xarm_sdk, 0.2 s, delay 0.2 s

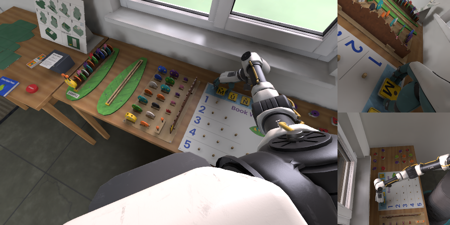R 453 -500 792, 0 0 -100, 72 70 0, 41, tips 16 18 124, 23 75 126, 6 74 125, -10 43 56, -22 42 51. Base. Camera 57 -30 1497, 46 -18 -87, -36 -93 0
arm.set_servo_cartesian([453.5, -500.1, 792.3, 180.0, -0.1, 134.1])
arm.set_gripper_position(363)
arm.move_thumb(16.2, 18.4, 124.3)
arm.move_index(23.3, 74.6, 125.7)
arm.move_middle(5.9, 74.4, 125.2)
arm.move_ring(-10.5, 42.6, 55.7)
arm.move_little(-22.1, 41.6, 51.0)
base.move(0.0, 0.0, 0.0)

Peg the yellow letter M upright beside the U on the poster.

arm.set_servo_cartesian([453.2, -500.7, 778.8, 180.0, -0.1, 134.1])
arm.set_gripper_position(358)
arm.move_thumb(16.1, 17.3, 124.3)
arm.move_index(23.4, 75.6, 125.7)
arm.move_middle(5.9, 75.4, 125.1)
arm.move_ring(-10.7, 42.8, 55.5)
arm.move_little(-21.4, 41.2, 51.4)
